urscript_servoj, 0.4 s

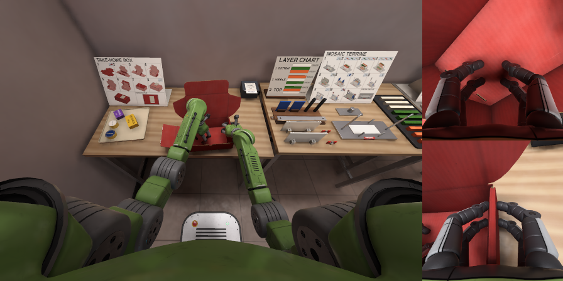R joints -9 -22 53 68 17 -53 109, 632 -105 51, 78 15 -61, 11 -99 -12, 7, tips 18 -11 145, 18 12 143, -18 15 143, -18 -15 144. L joints -15 12 45 43 44 -123 111, 568 59 19, 1 -3 -100, -60 -80 2, 30, tips 19 23 146, 18 -23 147, -18 -21 146, -18 23 146. Torso joints 690. Base. Head 0 57. Camera 100 0 723, 54 0 -84, 0 -100 0
servoj([-0.1516, -0.3902, 0.9262, 1.1827, 0.2952, -0.9318, 1.9027]) # right
rq_move(241) # right
set_thumb([0.018, -0.011, 0.145]) # right
set_index([0.018, 0.012, 0.143]) # right
set_middle([-0.018, 0.015, 0.143]) # right
set_ring([-0.018, -0.015, 0.144]) # right
servoj([-0.2623, 0.2081, 0.7924, 0.7495, 0.7746, -2.1482, 1.9372]) # left
rq_move(194) # left
set_thumb([0.019, 0.023, 0.146]) # left
set_index([0.018, -0.023, 0.147]) # left
set_middle([-0.018, -0.021, 0.146]) # left
set_ring([-0.018, 0.023, 0.146]) # left
set_torso([0.690])
set_base([0.000, 0.000, 0.0000])
set_head([0.0014, 1.0017])

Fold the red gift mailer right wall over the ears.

servoj([-0.1890, -0.3793, 0.9104, 1.1751, 0.1812, -0.9072, 1.9459]) # right
rq_move(255) # right
set_thumb([0.019, 0.016, 0.129]) # right
set_index([0.018, -0.016, 0.126]) # right
set_middle([-0.018, -0.018, 0.123]) # right
set_ring([-0.018, 0.014, 0.128]) # right
servoj([-0.2530, 0.2057, 0.7707, 0.7517, 0.7718, -2.1188, 1.9133]) # left
set_thumb([0.018, 0.022, 0.147]) # left
set_middle([-0.018, -0.040, 0.150]) # left
set_ring([-0.018, 0.023, 0.147]) # left
set_base([0.000, 0.000, -0.0002])
